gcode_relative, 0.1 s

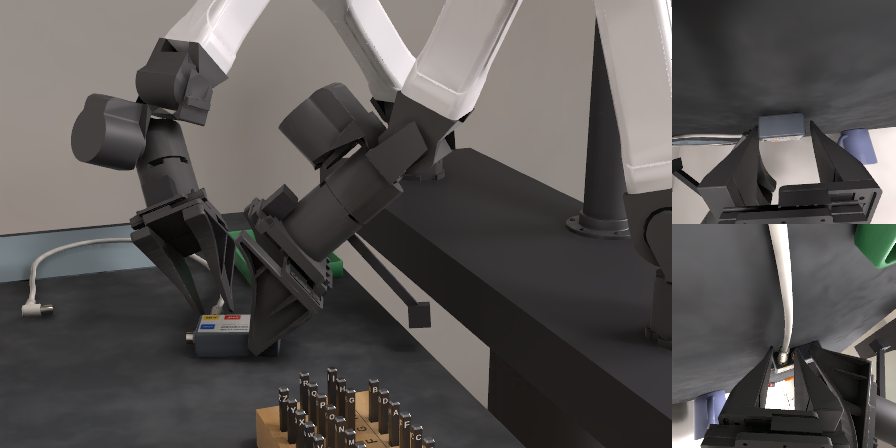R 411 -1 20, -8 71 -70, -89 27 38, 28. L 379 78 20, 71 -23 -66, 31 95 1, 65. Camera 601 995 413, -29 -91 -29, -95 31 -1

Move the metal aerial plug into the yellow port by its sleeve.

T1 G91 G1 X3.2 Y-3.5 Z8.9 A-0.1 B0.1 C0.0 S27.6
T2 G91 G1 X-1.4 Y0.7 Z3.6 A0.1 B0.1 C0.0 S64.3
